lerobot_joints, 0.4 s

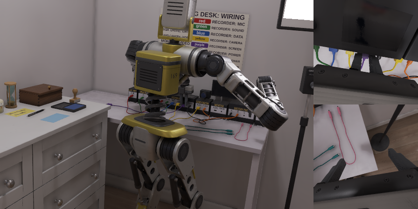R joints -8 59 6 132 53 -81 23, 384 -321 883, 46 8 -88, 17 -99 0, 110. L joints 62 37 -70 73 66 -80 48, 543 237 796, 10 -3 -99, 25 -97 5, 18. Torso joints 390. Base. Camera -1226 -873 1346, 77 58 -26, 61 -79 8
{"right_j1.pos": -8.4, "right_j2.pos": 58.7, "right_j3.pos": 5.6, "right_j4.pos": 131.8, "right_j5.pos": 52.5, "right_j6.pos": -81.3, "right_j7.pos": 23.1, "right_grip.pos": 100, "left_j1.pos": 61.8, "left_j2.pos": 36.6, "left_j3.pos": -69.9, "left_j4.pos": 73.2, "left_j5.pos": 66.0, "left_j6.pos": -80.1, "left_j7.pos": 48.3, "left_grip.pos": 16, "t1.pos": 390.2, "forward.pos": 0.0, "left.pos": 0.0, "turn_left.pos": 0.0}

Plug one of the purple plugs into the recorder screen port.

{"right_j1.pos": -7.9, "right_j2.pos": 58.7, "right_j3.pos": 5.1, "right_j4.pos": 131.6, "right_j5.pos": 52.5, "right_j6.pos": -81.4, "right_j7.pos": 23.1, "right_grip.pos": 100, "left_j1.pos": 62.3, "left_j2.pos": 35.6, "left_j3.pos": -69.7, "left_j4.pos": 70.5, "left_j5.pos": 65.5, "left_j6.pos": -79.1, "left_j7.pos": 46.9, "left_grip.pos": 0, "t1.pos": 390.2, "forward.pos": 0.1, "left.pos": 0.0, "turn_left.pos": 0.0}
